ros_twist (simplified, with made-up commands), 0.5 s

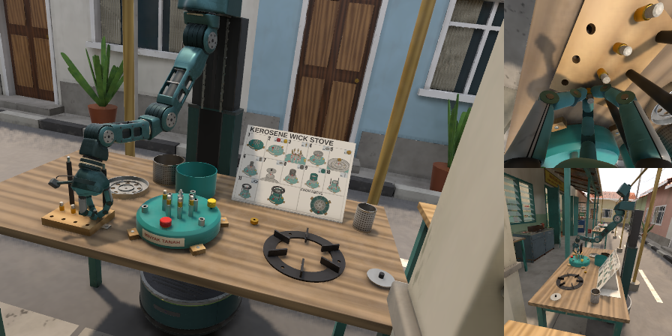R 588 -55 40, -16 -2 -99, -98 -9 16, 5, tips 0 -10 150, 12 7 152, -7 4 151. Base. Camera 1309 621 595, -89 -26 -36, -32 94 12

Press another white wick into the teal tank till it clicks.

twist: {linear: {x: 0.001, y: -0.001, z: 0.026}, angular: {x: 0.00, y: 0.00, z: 0.00}}
gripper: {position: 0.056}
thumb: {thumb_x: 0.000, thumb_y: 0.000, thumb_z: 0.000}
index: {index_x: 0.000, index_y: 0.000, index_z: 0.000}
middle: {middle_x: 0.000, middle_y: 0.000, middle_z: 0.000}
cmd_vel: {linear: {x: 0.000, y: 0.000}, angular: {z: 0.000}}
